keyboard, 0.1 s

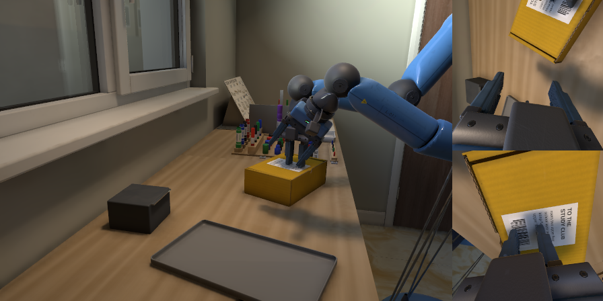R 214 321 1018, -1 100 1, -77 -1 63, 32. L 158 240 861, -42 82 39, 78 55 -31, 77. Base. Camera 414, 0 27 96, 100 -1 0

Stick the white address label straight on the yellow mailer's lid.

R> f3 L> a9 r5 s8 k1 q1 l2 z12
